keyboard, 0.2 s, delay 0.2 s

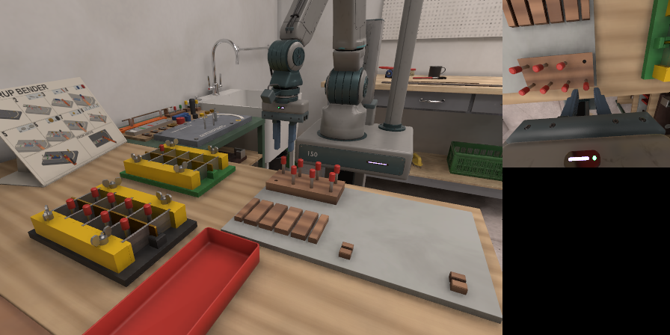R 81 255 724, 0 100 1, -88 -1 47, 28. Base. Camera 371, -1 40 92, 100 3 0

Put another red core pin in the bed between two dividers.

> f1
